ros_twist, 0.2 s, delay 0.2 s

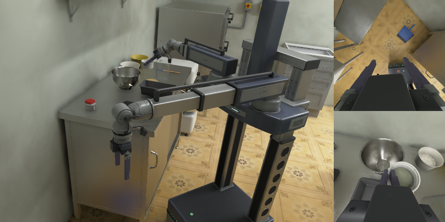R 241 -732 1089, 57 -48 -66, -64 -77 2, 8. L 793 170 1009, 0 0 -100, 0 -100 0, 80. Camera 1117 948 1702, -48 -75 -46, -86 51 8

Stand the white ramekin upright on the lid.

right_twist: {linear: {x: -0.088, y: -0.033, z: 0.000}, angular: {x: -0.01, y: 0.01, z: 0.01}}
right_gripper: {position: 0.000}
left_twist: {linear: {x: 0.000, y: 0.000, z: 0.000}, angular: {x: 0.00, y: 0.00, z: 0.00}}
left_gripper: {position: 0.080}
